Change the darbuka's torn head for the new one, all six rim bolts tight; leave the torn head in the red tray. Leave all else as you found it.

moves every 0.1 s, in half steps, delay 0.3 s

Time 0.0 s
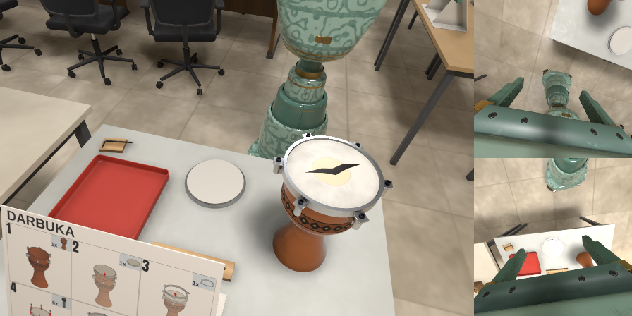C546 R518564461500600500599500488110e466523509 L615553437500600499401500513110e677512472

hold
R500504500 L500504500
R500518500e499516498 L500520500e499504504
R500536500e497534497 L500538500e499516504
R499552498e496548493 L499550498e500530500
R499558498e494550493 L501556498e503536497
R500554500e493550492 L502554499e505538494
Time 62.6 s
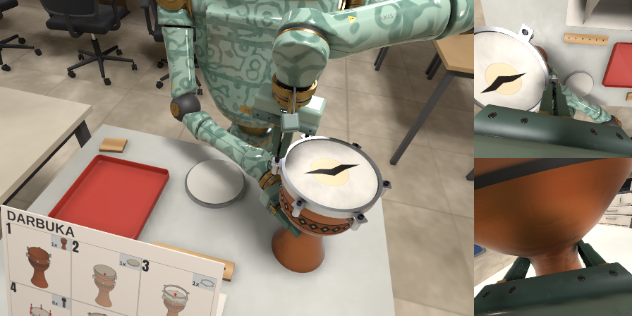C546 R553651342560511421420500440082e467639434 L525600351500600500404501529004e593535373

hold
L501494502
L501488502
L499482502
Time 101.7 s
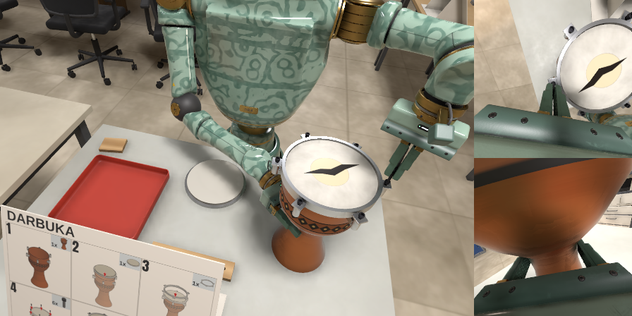C546 R553651342560511421420501440082e467639434 L578600339491599489422500562004e637564390

L495498497519380494500
L495498497515380500500
L496498499506380500500
L498498499500378500500
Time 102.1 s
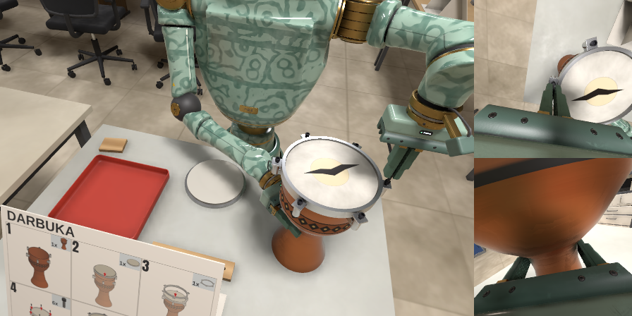C546 R553651342560511421420501440082e467639434 L577600339499600495401500512004e634560387

L498498499498378501500
L498500499500406500500
L499500498500452500500
hold
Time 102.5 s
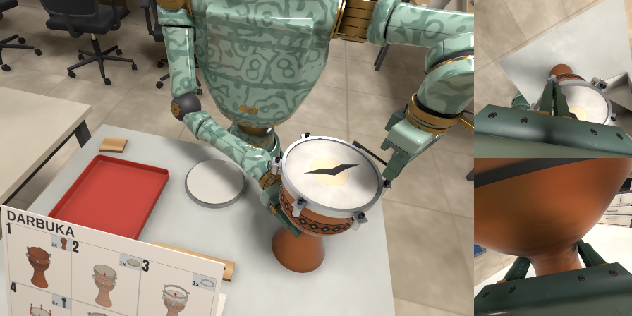C546 R553651342560511421420501440082e467639434 L576600339500600500427500431004e631554385

L500498500
hold
L500496500
L501492502
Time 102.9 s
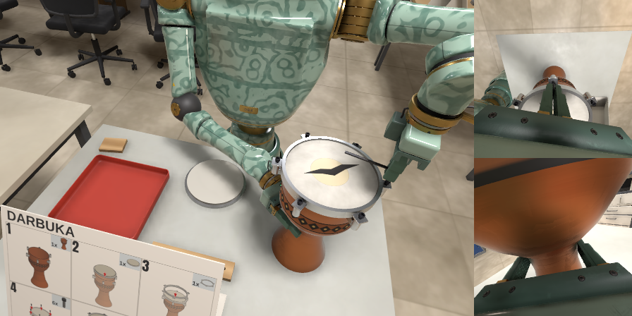C546 R553651342560511421420501440082e467639434 L576600338500600500453500412004e630552386

L499486502
L499480502
L501482502500508500500
L501488502500520500500
L498494507500542500500
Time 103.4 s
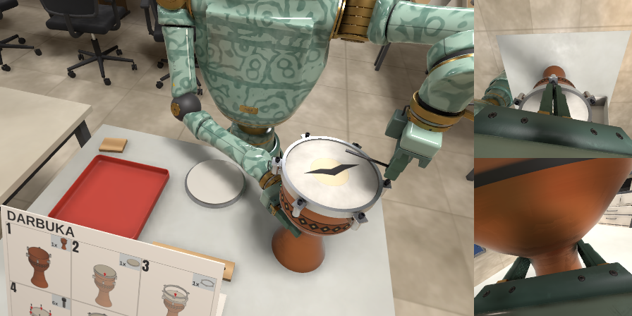C546 R553651342560511421420501440082e467639434 L576598339500600500453500412004e630551386

L496496514500568500500
L493498519500588500500
L494498521500598500500
L494500523502602499500
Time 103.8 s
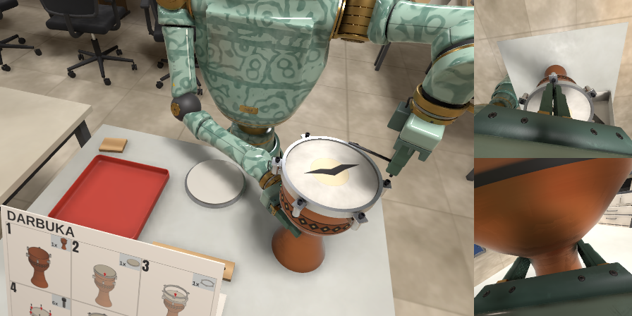C546 R553651342560511421420501440082e467639434 L576596339500600500435500424004e631551386

L494500523502602499500
L492500521501602502500
L494500521501602502500e504526499
L494500523500602500500e504524499
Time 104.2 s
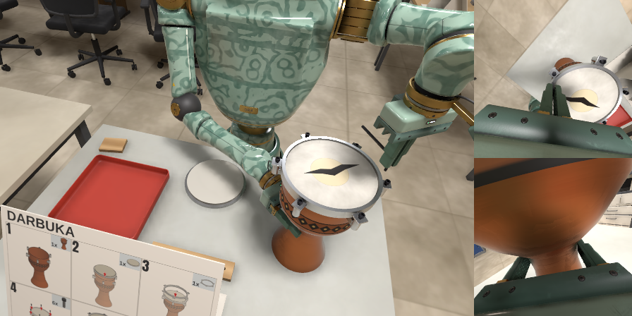C546 R553651342560511421420501440082e467639434 L575596343500600500403500476004e632554386

L494500523500604500500e501522498
L492498523502604499500e501520498
L494500521502602499500
L494500521500602500500
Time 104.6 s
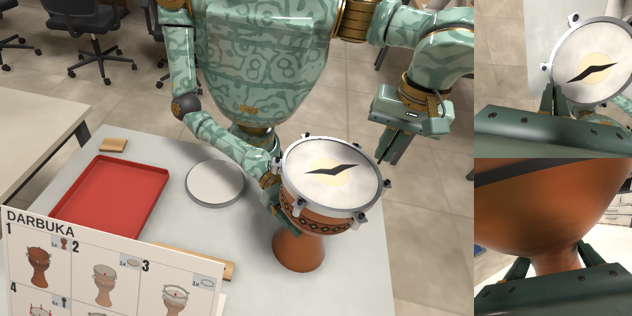C546 R553651342560511421420501440082e467639435 L573596347500600500412500548004e632559386

L494500523501602502500
L492500523501602502500
L494500523500602500500e503498503
L494500523500602500500e503496503
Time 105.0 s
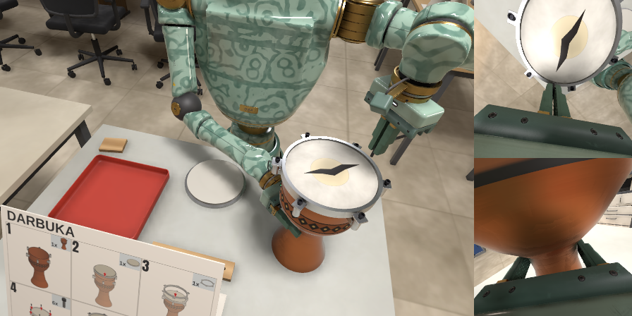C546 R553651342560511421420501440082e468639435 L572596352500600500468500595004e633563385

L494498523500604500500e503494503
L494500521500604500500e500502500
L494498521501602502500e501498502
L494502521502600501500e502502501
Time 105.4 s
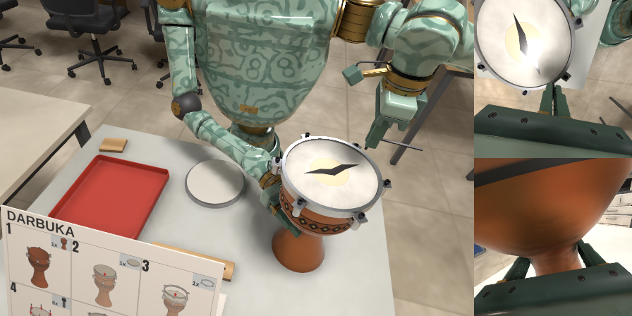C546 R553651342560511421420501440082e468639435 L571596356500600500540500592004e633564386

L495508518501600502500e500510500
L496512514500592500500e502508501
L498510509500574500500e502508501
L499508504500554500500e502512499
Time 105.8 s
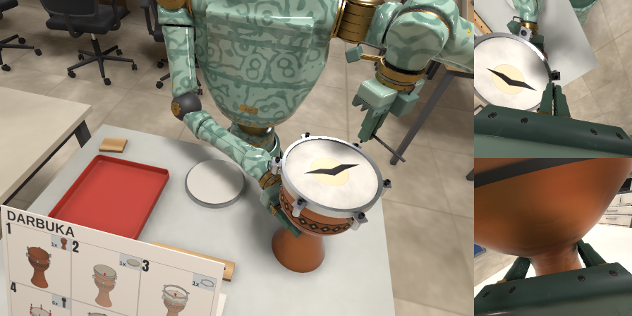C546 R553651342560511421420501440082e467639435 L570596361500600500591500541004e633564386

L500508500500536500500e502514499
L500504500500518500500
hold
L499498502500502500500
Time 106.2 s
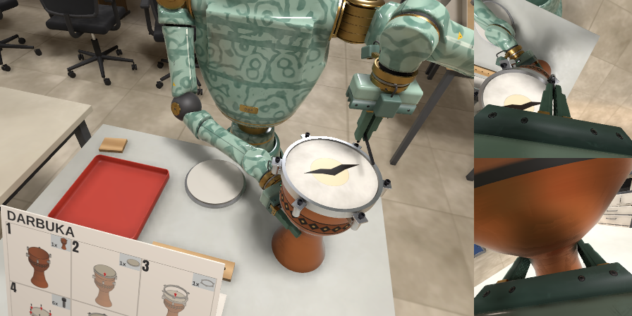C546 R553651342560511421420501440082e467639434 L569599362500600500599500487004e634566386

L500498500
hold
hold
hold
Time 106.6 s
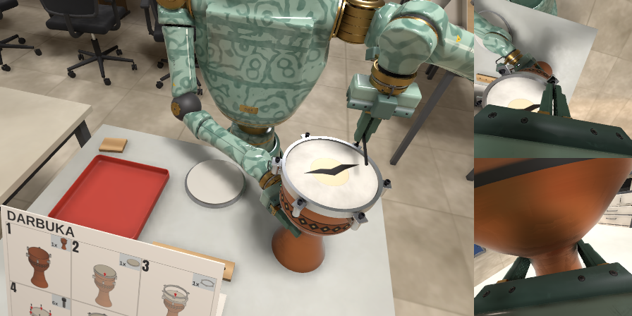C546 R553651342560511421420501440082e467639435 L569599362500600500598500478004e633567386

L501502502
L500504500
L500504500
L498504501
L499506502
L501506502
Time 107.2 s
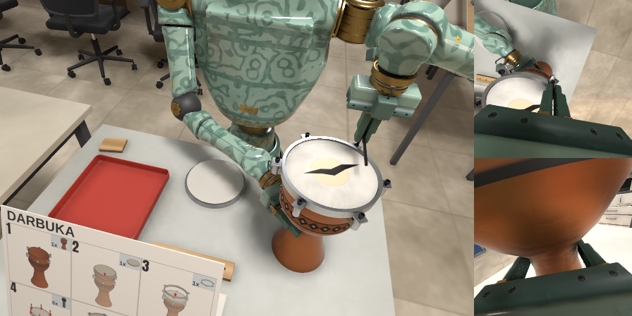C546 R553651342560511421420501440082e467639435 L569600362500600500598500478004e633567386

hold
hold
hold
L501500502498452501500
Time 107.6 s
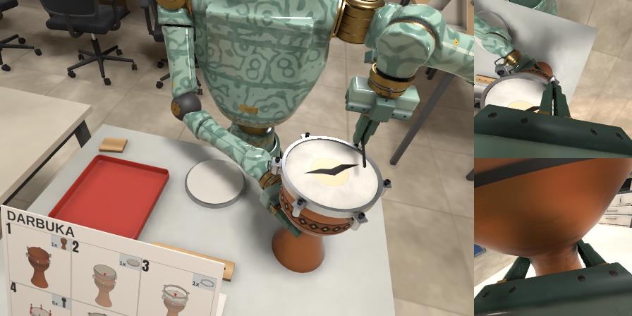C546 R553651342560511421420501440082e467639434 L569601362500600501598500478004e634568386

L501500504498404499500
L503500503499380498500
L503500503502378499500
L502500506502380499500
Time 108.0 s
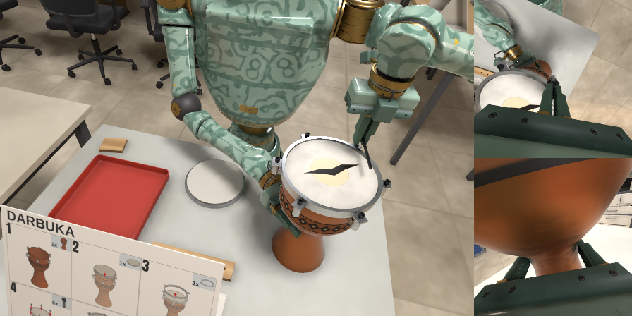C546 R553651342560511421420501440082e467639435 L569601362500600500600500500004e634568386

L502500506500388500540
L501500504500428500540
L501498502500472500540
L501498502502496499535
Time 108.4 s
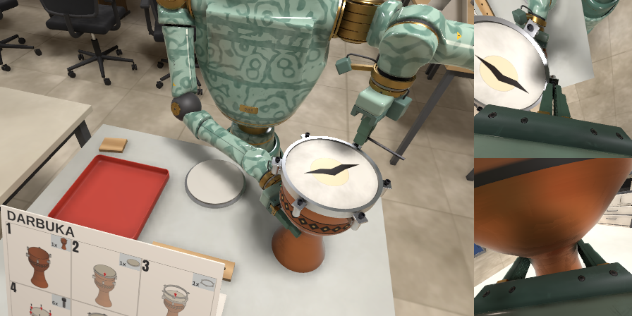C546 R553651342560511421420501439082e467639435 L570601363500600500565500576007e635562388

hold
hold
L506500498500504500500
L543502483500518500500
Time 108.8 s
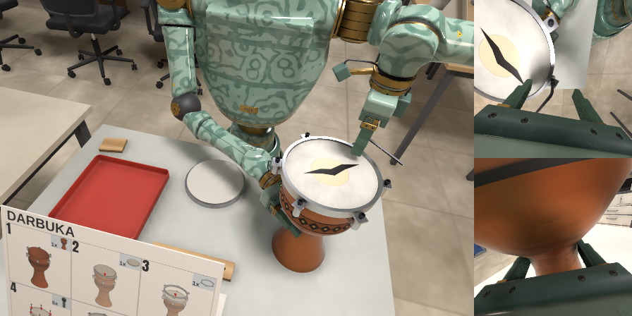C546 R553651342560511421420501439082e467639434 L570601363500600500546500589079e636561389

L583504469500534500500
L587502484498544501500
L567500509498546501500
L545498518500546500500
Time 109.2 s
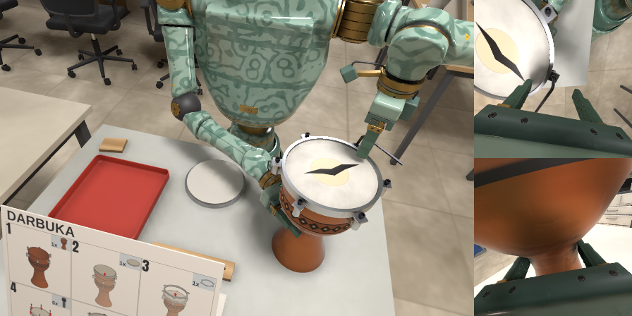C546 R553651342560511421420501439082e467639434 L575601361500600500554500584079e638562391

L532498516500546500500
L525498520500544500500
L522498531500544500500
L510498547500544500500
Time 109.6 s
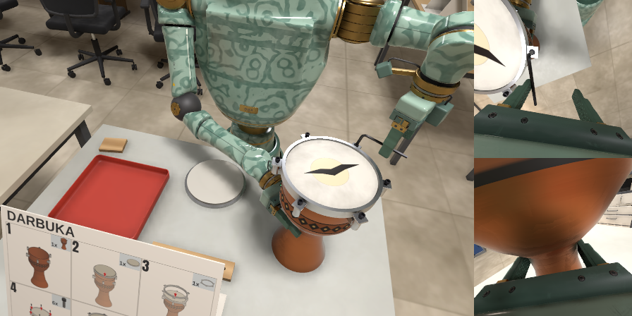C546 R553651342560511421420501439082e467639434 L589602362499600500581500559079e646565402

L493500559500544500500
L455500559500544500500
L423498550502546499500
L402498515502546499500
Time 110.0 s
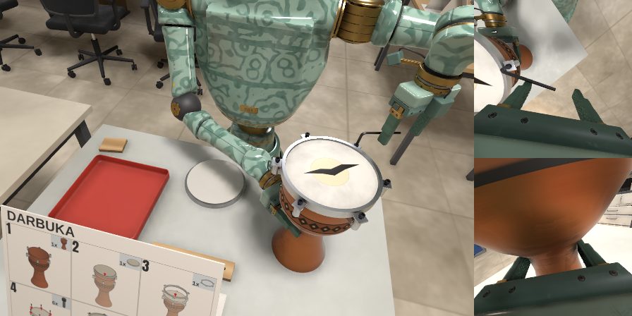C546 R553651342560511421420501439082e467639434 L591601371500600500595501530079e650566409

L398500474502544499500
R500498500 L411500425501544502500
L436500385501544502500
L493500364499544502500
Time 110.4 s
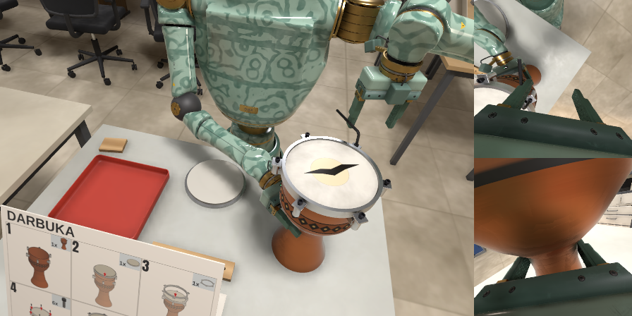C546 R553651342560511421420501439082e467639434 L576601375500600500600500502079e645565399

L548500367498544501500
L590500410498544501500
L604498463498544501500e547510544
L596498519496538501500e564498566
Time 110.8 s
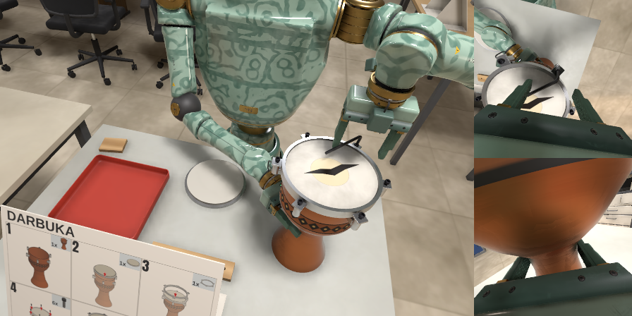C546 R553651342560511421420501440082e467639434 L568601352500600501595500470079e630567383

L573498564498530501500
L531498595499518498500
L492498605
L452498592
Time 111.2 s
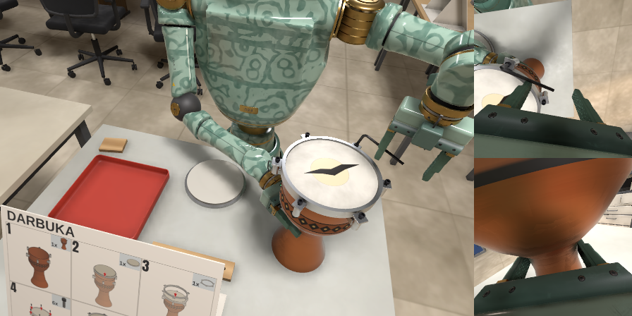C546 R553651342560511421420501440082e467639434 L587601348499600500582500443079e638570390

L425500564
L400500522502500501500
L392500480
L413498432
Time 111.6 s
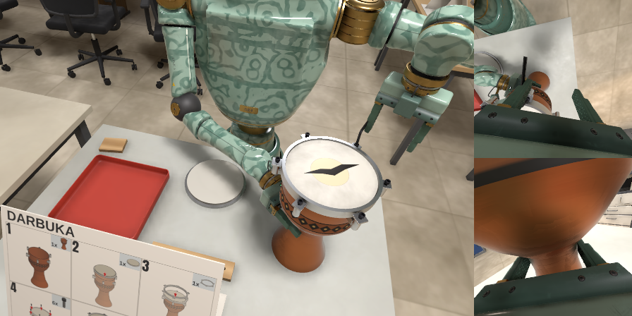C546 R553651342560511421420501440082e467639434 L584601367501600499579499439079e645568400

L447498395
L507500383
L561500396
L601500440e539500534
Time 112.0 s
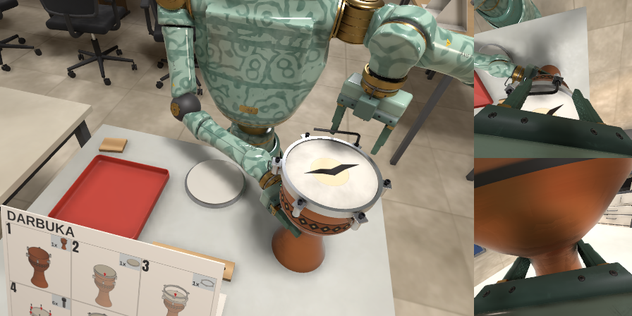C546 R553651342560511421420501440082e467639434 L565601360500600501579500438079e631568384

L614500489
L602498542
L574498580
L525496603
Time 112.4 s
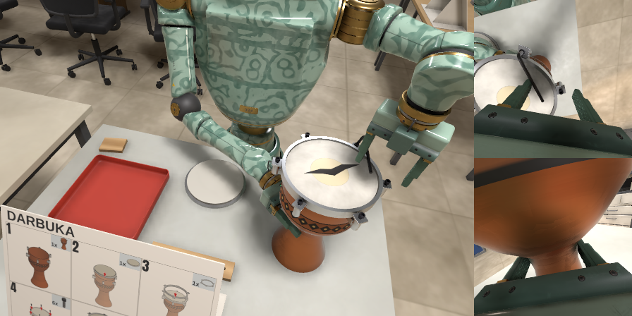C546 R553651342560511421420501440082e467639434 L578601343500600501579501438079e630569383

L482498608
L444498590
L420500560
L400500513
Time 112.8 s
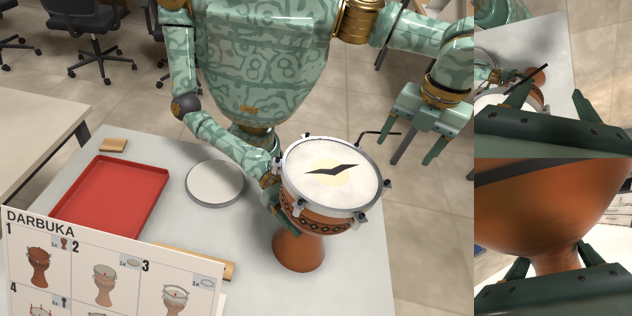C546 R553651342560511421420501440082e467639434 L589601359500600499579500438079e644568398

L395500471
L418498422
L456498390
L517500384
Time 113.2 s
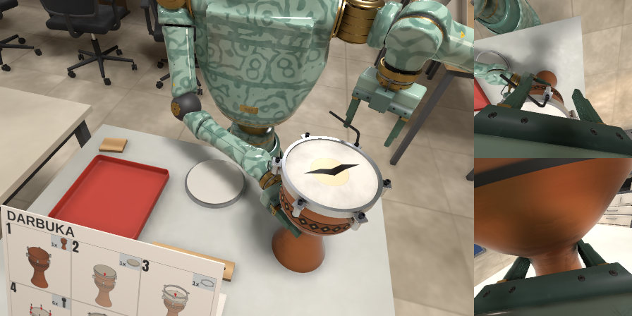C546 R553651342560511421420501440082e467639434 L572601367500600500579500439079e640567392

L569500402
L606498449
L615498501
L597498552
